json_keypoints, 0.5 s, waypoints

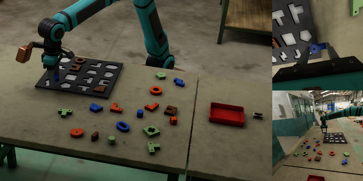R 720 -464 71, 0 0 -100, 99 -11 0, 54. Camera 2238 -70 1040, -84 -2 -55, -7 100 6
{"arm": {"points": [719.5, -464.4, 190.6, 682.8, -460.0, 70.5, 756.8, -467.8, 70.7]}}

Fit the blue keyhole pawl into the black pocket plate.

{"arm": {"points": [671.4, -502.3, 161.9, 639.4, -497.9, 41.8, 704.1, -505.9, 41.9]}}
